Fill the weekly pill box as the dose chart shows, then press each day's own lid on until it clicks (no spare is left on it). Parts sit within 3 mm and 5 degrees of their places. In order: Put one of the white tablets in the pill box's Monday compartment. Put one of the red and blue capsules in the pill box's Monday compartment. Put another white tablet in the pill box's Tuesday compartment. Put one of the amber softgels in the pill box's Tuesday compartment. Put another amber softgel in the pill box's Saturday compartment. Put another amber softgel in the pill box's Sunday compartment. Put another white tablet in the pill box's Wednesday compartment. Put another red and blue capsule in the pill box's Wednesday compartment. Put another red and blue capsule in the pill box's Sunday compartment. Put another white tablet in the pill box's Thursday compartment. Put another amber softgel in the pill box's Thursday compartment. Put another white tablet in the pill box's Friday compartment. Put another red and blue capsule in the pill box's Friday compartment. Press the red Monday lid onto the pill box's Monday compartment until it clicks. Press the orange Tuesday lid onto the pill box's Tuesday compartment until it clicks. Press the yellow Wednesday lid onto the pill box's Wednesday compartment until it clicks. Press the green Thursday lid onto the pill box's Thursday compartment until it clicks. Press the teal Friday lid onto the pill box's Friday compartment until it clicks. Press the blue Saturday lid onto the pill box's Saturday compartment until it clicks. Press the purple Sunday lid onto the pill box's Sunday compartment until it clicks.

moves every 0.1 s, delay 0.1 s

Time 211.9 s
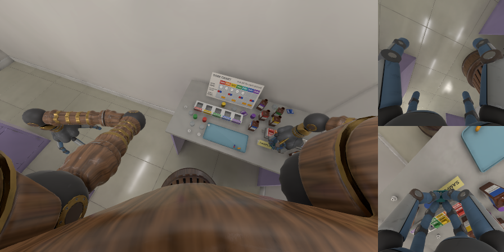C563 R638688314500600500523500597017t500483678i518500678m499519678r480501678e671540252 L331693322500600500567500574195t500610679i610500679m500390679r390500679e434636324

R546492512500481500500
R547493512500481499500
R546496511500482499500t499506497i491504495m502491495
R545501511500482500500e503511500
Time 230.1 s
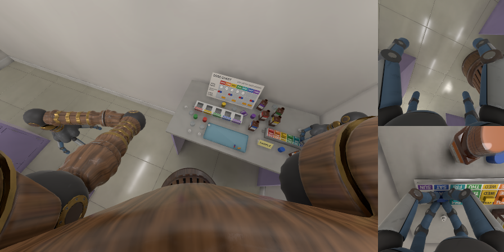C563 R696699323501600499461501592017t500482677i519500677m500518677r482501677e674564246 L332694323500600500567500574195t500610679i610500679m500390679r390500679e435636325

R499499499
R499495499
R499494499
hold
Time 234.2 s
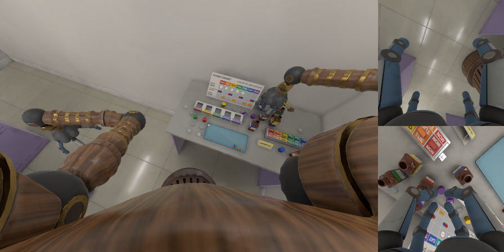C563 R624679371500600499405500532032t500475679i525500679m500526679r474500679e665551291 L331693322500600500567500574195t500610679i610500679m500390679r390500679e434636324

R464520523501488500500e482518539
R468520520501490500500
R479517512500493500500
R490512505501496500500
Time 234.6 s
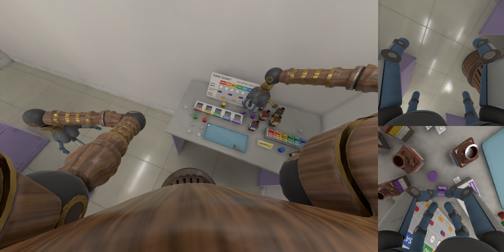C564 R609688381500600499401500515032t500475679i525500679m500526679r474500679e658559307 L332693321500600500567500574195t500610679i610500679m500390679r390500679e434636323

R496507501
hold
R499499499500500500500
hold
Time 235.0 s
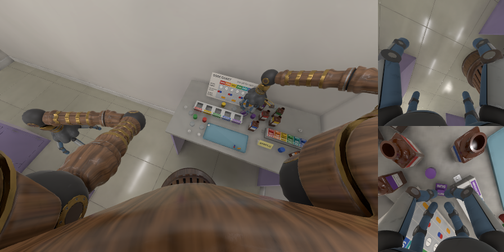C563 R608691382500600500401500513032t500475679i525500679m500526679r474500679e656563309 L331693321500600500567500574195t500610679i610500679m500390679r390500679e434636323

hold
R499508500500501500500
R499516500500502500500
R499523500500502500500e494517508
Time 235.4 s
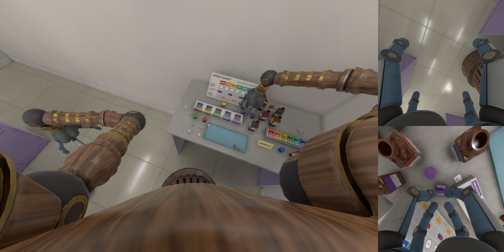C563 R607694382500600499401500514032t500475679i525500679m500526679r474500679e656564310 L332693321500600500567500574195t500610679i610500679m500390679r390500679e434636323

R500524500
R499520499501501500500
R499512498t500503500i497500500m500497500r503500500
R500506498t500505500i495500500m500495500r505500500
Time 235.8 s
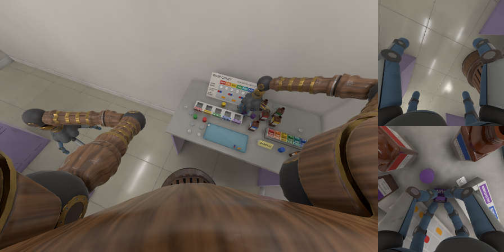C564 R607703382499600499401500516031t500475679i525500679m500526679r474500679e654571311 L332693321500600500567500574195t500610679i610500679m500390679r390500679e434636323

Rt500505500m500495500r505500500
R500502499t500499500i495500500m500495500r505500500
R499503499i495500500m500500499r505500500
Ri495500500m500501500r505500500
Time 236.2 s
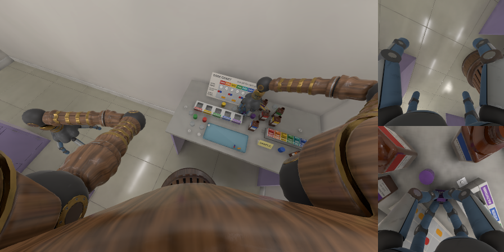C563 R607704383500600500401500516023t500478679i520500679m500521679r480500679e654572312 L332693322500600500567500574195t500610679i610500679m500390679r390500679e434636324

Ri500501500m500501500r505500500
Rt500501499i498501499m500498499r502500499
Rt500505498i493501496m500493497r505500496
R500499498t500507497i488500494m500489495r509500494
R500493499
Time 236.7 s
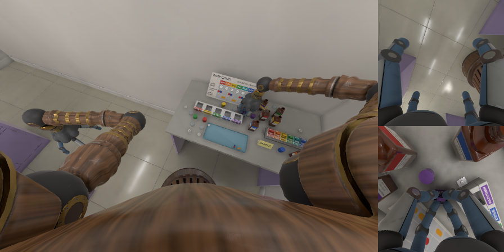C563 R607704383500600500401500516023t500478678i519500679m500520678r483500678e654572312 L332693322500600500567500574195t500610679i610500679m500390679r390500679e434636324

R500485499i491501496
R500479499m502492496e500486502
R499481498
R499486499i491501495r508499496
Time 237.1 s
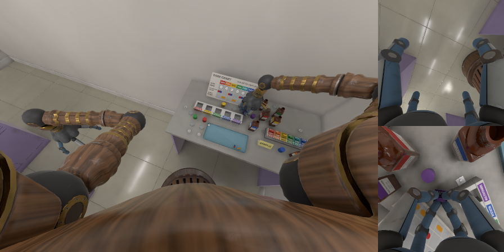C564 R607699382500600500401500516021t500479678i517499678m499519678r484500677e655568310 L331693321500600500567500574195t500610679i610500679m500390679r390500679e434636323

R499493499
hold
hold
hold
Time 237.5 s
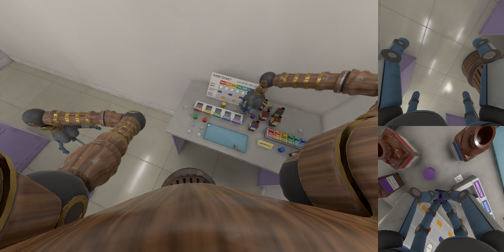C563 R607695382500600500401500516021t500479678i517499678m499519678r484500678e656566310 L332693321500600500567500574195t500610679i610500679m500390679r390500679e434636323

hold
R504492496500501500500
R511485492500503500500
R519476486500505500500
